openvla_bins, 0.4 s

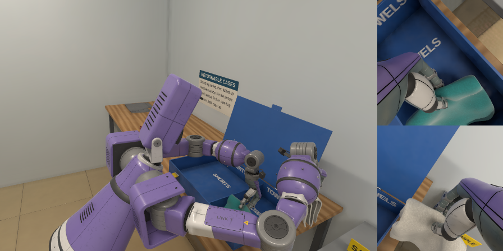R 451 244 907, -2 92 39, 87 -18 45, 8, tips 17 37 123, 24 60 125, 6 59 124, -10 43 56. L 241 360 1044, -60 80 -2, -69 -54 -48, 8, tips 13 -35 125, 21 -57 125, 4 -58 125, -13 -52 121. Base. Camera 789, 6 -93 -37

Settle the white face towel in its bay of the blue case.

128 128 128 128 128 128 0 128 128 128 128 128 128 128 128 128 128 128 128 137 140 139 126 127 131 0 128 128 128 128 128 128 128 128 128 128 128 128 128 128 128
